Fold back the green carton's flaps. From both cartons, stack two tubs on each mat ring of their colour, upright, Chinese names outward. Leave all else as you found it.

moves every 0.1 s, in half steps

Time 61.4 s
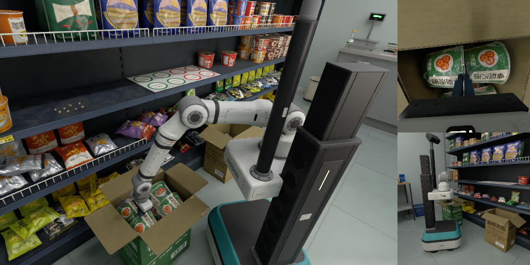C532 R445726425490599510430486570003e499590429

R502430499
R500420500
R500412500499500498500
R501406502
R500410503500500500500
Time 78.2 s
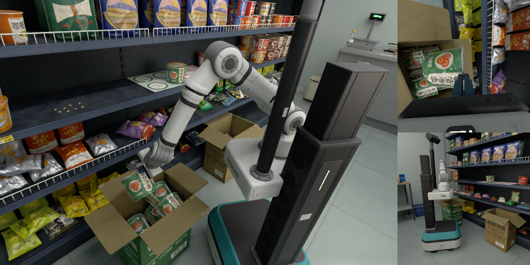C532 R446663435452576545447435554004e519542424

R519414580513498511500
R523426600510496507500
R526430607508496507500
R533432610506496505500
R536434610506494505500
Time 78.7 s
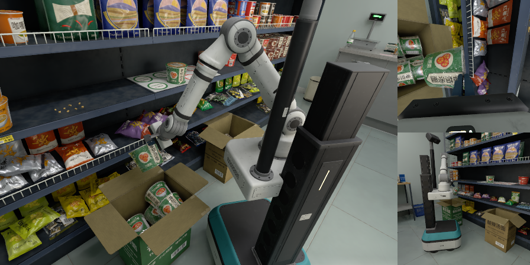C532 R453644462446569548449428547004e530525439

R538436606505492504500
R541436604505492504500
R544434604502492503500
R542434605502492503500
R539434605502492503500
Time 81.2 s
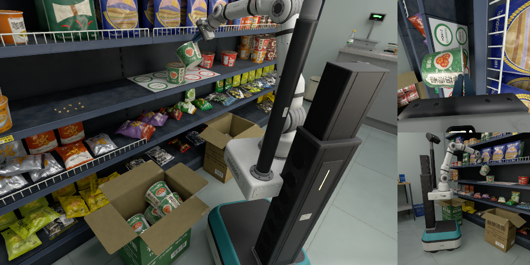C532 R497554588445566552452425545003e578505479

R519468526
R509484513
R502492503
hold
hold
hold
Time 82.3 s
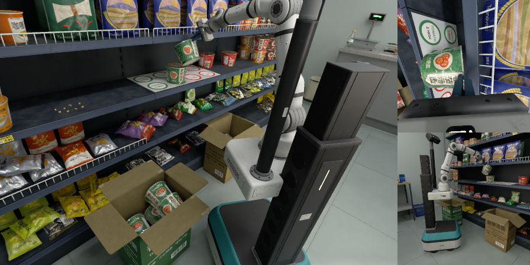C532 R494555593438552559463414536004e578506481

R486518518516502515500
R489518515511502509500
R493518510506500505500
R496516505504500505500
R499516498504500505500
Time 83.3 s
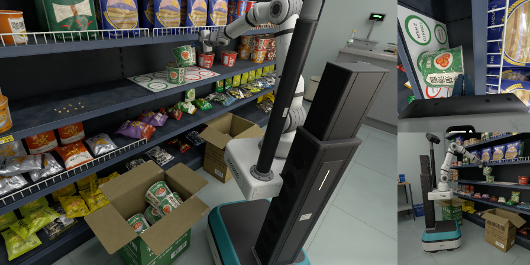C532 R495562593431532565477405522004e578506482

R522522479516500518500
R526524478520500520500
R526524481520502520500
R518520487517502517500
R505514496514504512500
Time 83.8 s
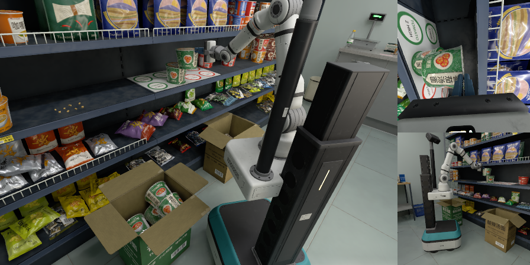C532 R501568588428509569494400506004e579506483

R484508512508506507500
R466504525505512504500
R452500533501516502500
R447500536501520502500
R444500536501522502500
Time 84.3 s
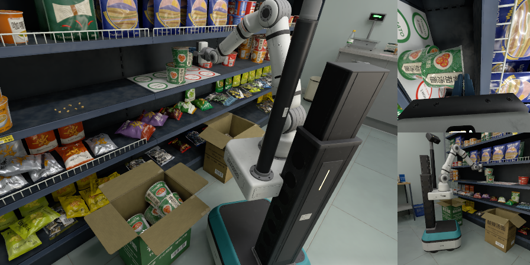C532 R490569596439505579497400504003e571510488

R443500534501522502500
R451504528501520502500
R463508520504516502500
R478510511505508504500
R488508504505504504500
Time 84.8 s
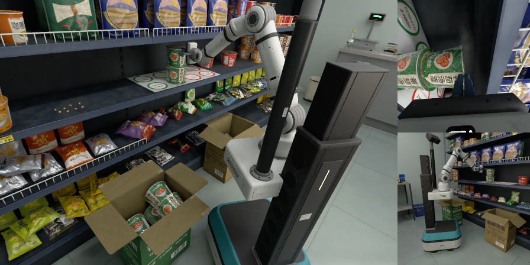C532 R481570601450501587500400501003e560516493

hold
hold
hold
R501500502500498500513
hold
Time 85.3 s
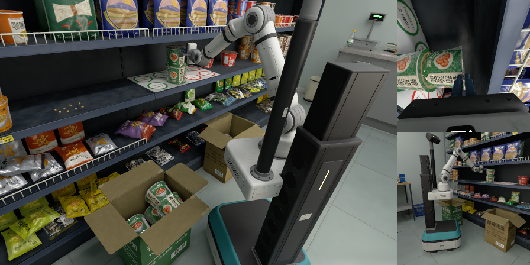C532 R480571601450500587500400501010e559517493

R500500500
hold
hold
R504500495
R508502487
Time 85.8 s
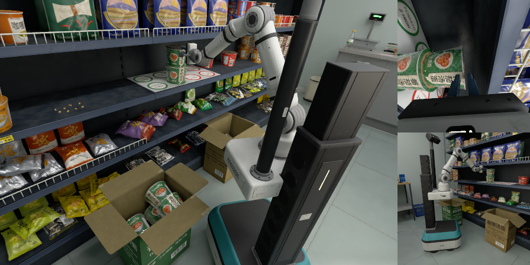C532 R481571601450501586500400501016e559517493

R517510473
R525524462499498498491
R528552470492490493500
R528574487487482489500
R528596504481474487500
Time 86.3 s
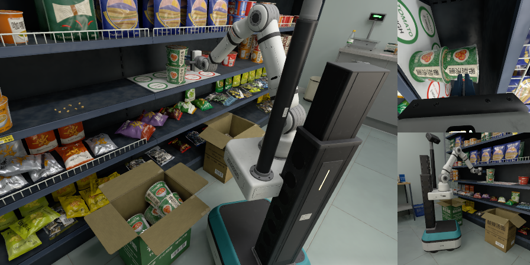C532 R487583595443509581494400506005e562515493

R525604514479470485500
R520602520479472485500
R509594523483478487500
R493574525490486493500
R478556528496494495500
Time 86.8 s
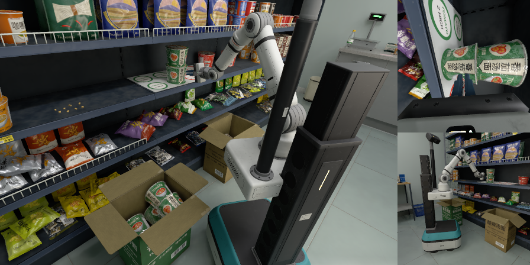C532 R489606601430525567482403518005e563523506

R470536530
R468520528
R468506528
R466502532
R458502541
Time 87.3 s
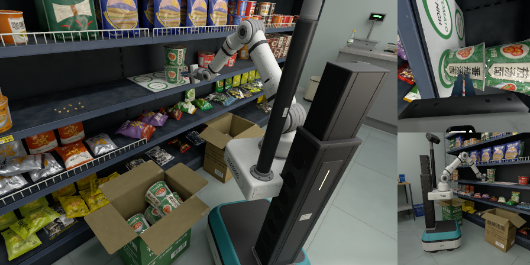C532 R480610609430526567481403518005e557530512

R451502545
R450502547
R450502547
R451500548
R450502547
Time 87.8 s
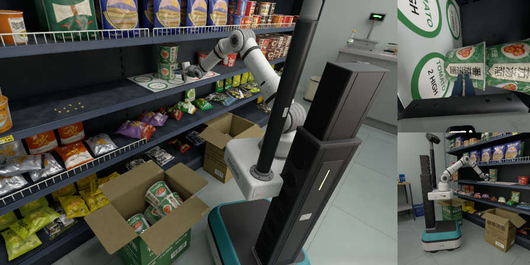C532 R467611621430526567481403518005e551541518

R451502545
R455502543
R461500538
R470500530
R480500520
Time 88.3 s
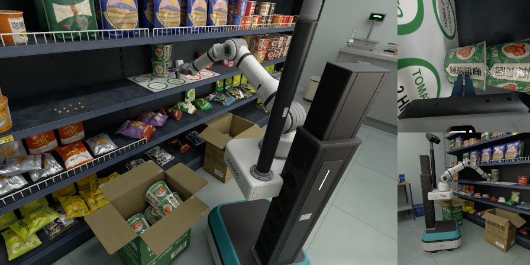C532 R458611631430526567481403518005e546552524

R488500511
hold
hold
hold
R498500501500500500511
hold
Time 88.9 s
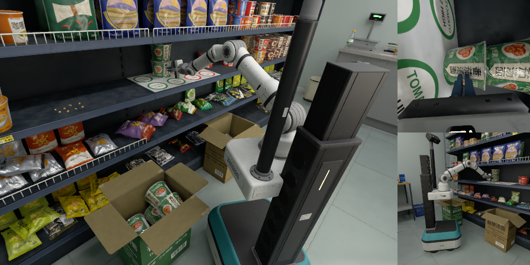C532 R457611632430526567481403518006e545554524

hold
hold
hold
hold
R502496496
R509494491
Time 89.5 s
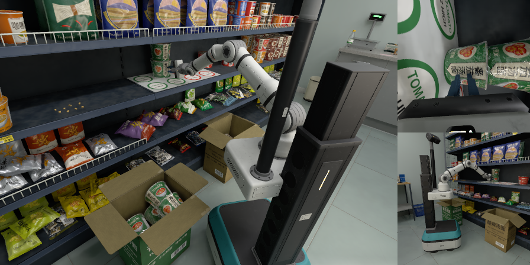C532 R457611631430526567481403518016e545554524

R522490476
R545488457498500501500
R567482436
R584478422
R592478413
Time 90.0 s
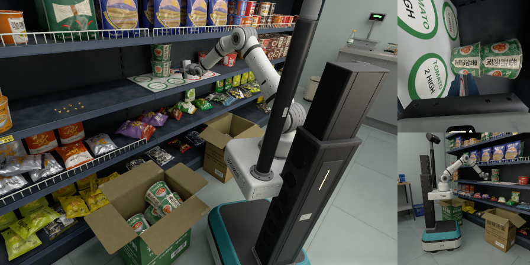C532 R472607617430526567482403518016e552538517

R596480410
R587488409499498498506
R573498407495498496500
R546522407486498495500
R512552405478494494500
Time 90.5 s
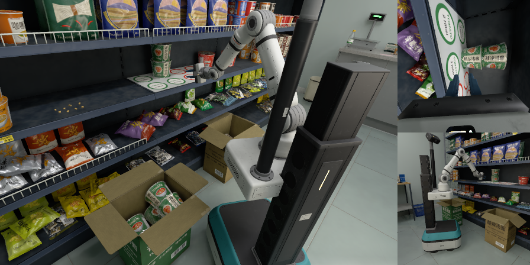C532 R490607593430531564480405523022e564521503

R487580401473492490500
R477590398469492488500
R477590393468494486500
R480588391468494484500
R484588390470494482500
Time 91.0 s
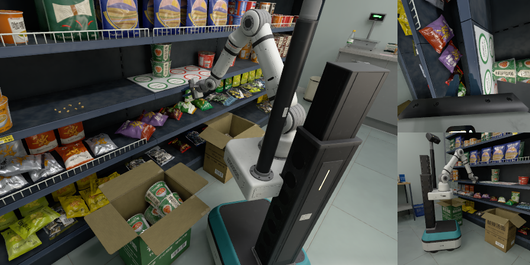C532 R485630566432554549467417546022e558520498

R490584388470494482500
R494582386469494481500
R497580384470494480500
R501578383472494478500
R504578383472496476500
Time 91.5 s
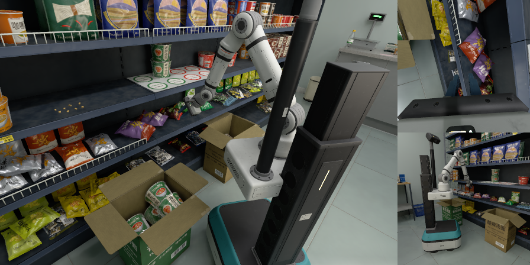C532 R484651536442576529452439563022e549522494

R508576383474496474500
R511574383476496473500
R513572382479496471500
R513572382480496470500
R513574382484498467500
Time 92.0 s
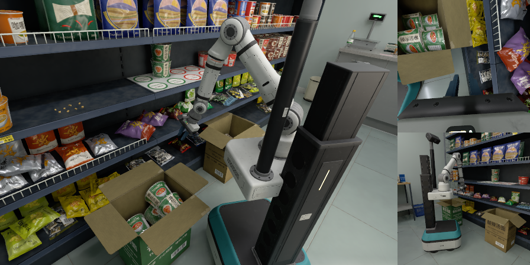C532 R486671505463592511438466571022e536528486

R511574386487498465500
R505572388490498465500
R497574391495498466500
R487576393500500470500
R476576396506500474500
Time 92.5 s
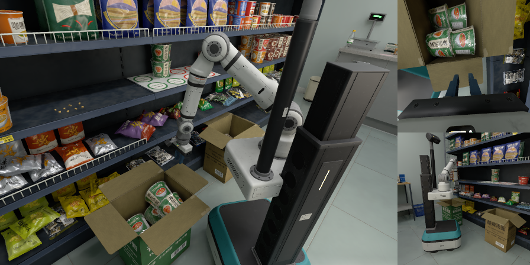C532 R485690477491599507431489572022e517541470

R465574402511500477500
R456570406511500482500
R452568411512500486500
R455564421511500492500
R465552439509500496500
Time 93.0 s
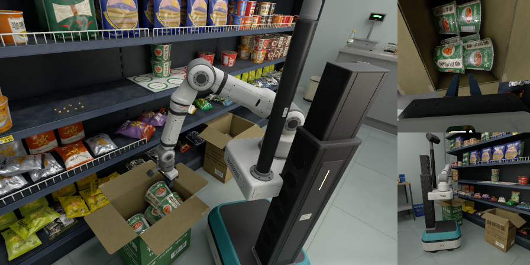C532 R474708454505598518430491571022e504561447

R478534464
R491518484501500502500
hold
hold
hold
hold
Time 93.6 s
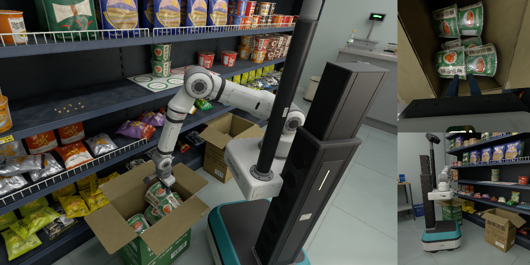C532 R472711451505598519430490571022e502567442

R500510503501500502500
R502524506
R505544511505502504500
R508554514506502505500
R508556514
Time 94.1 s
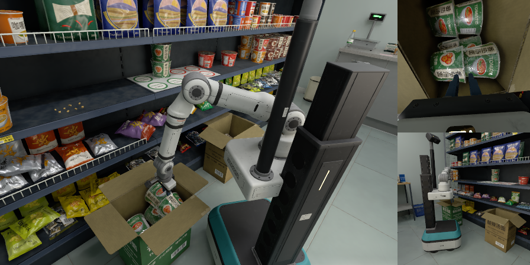C532 R473719453503598522431486571022e500574442

R504548512
R501538509
R502528506
R501518504
R500512503
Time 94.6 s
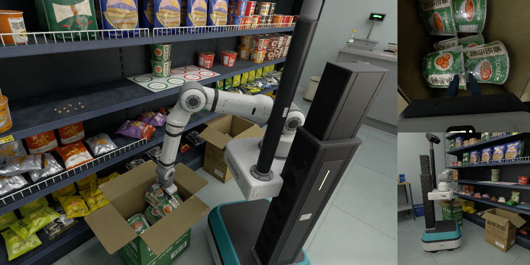C532 R474728455502597522431485571022e498582444

hold
hold
R501506502502500499478
hold
hold
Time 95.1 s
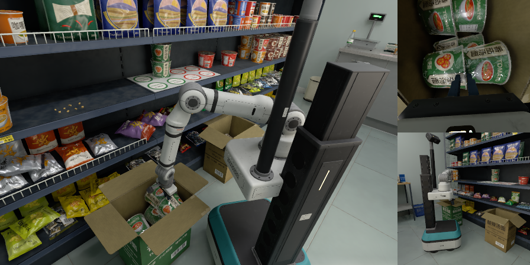C532 R474729455502597522431485571013e498583444

hold
R500504500501500502500
hold
R500504500500500500500
hold
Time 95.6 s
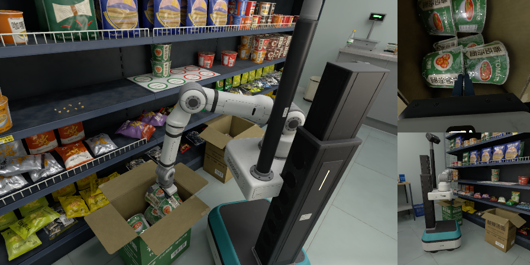C532 R473729455502597523431485571003e498582443

hold
R501502502
R501498502
R502488499
R500474497
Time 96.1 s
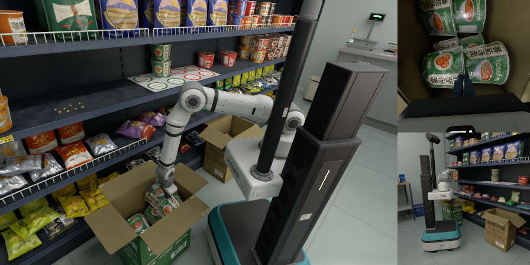C532 R473728455502598522431485571003e498581444

R499452498
R498434497
R498424497
R496418498499500498500
R497412500
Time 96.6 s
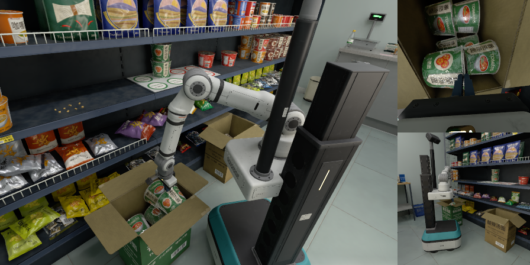C532 R473712455502598522431486571003e502567444

R497412500500500500500
R497418500504500505500
R497422502510500510500
R497426502515498517500
R498426501519498523500
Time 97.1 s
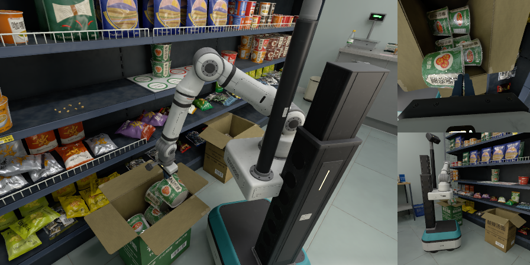C532 R472691455496596527431477569004e510549442

R502426499523496528500
R499424498524496532500
R495422496525496534500
R493418500522498533500
R489414515520500530500
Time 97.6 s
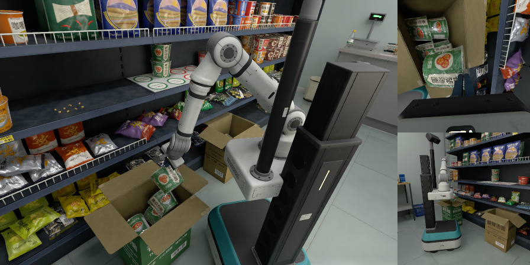C532 R472671454469583545440446559003e522535435

R488410534515504524500
R487410557509510516500
R489410577506516508500
R493412592502518503500
R494414596501516502500
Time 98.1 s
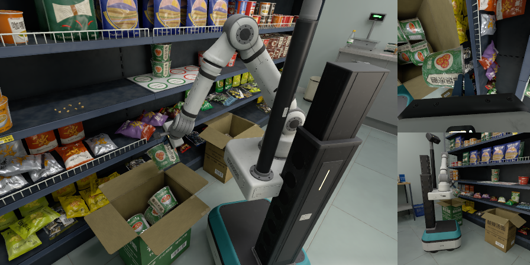C532 R469648470464575555454434559003e534522443

R497416598500516500500
R501416600497514500500
R501416600497510500500
R504418601497508500500
R503420599497504500500
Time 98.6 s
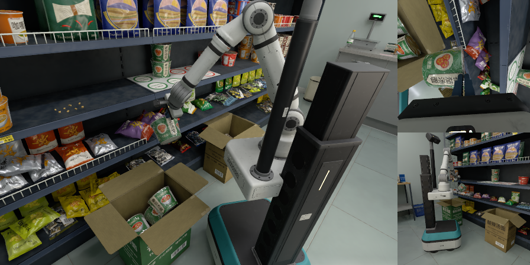C532 R469627496470577556460436566003e548512456

R501420600497502500500
R501418600498498501500
R500420602500494503500
R500418602502490503500
R499418604504490505500
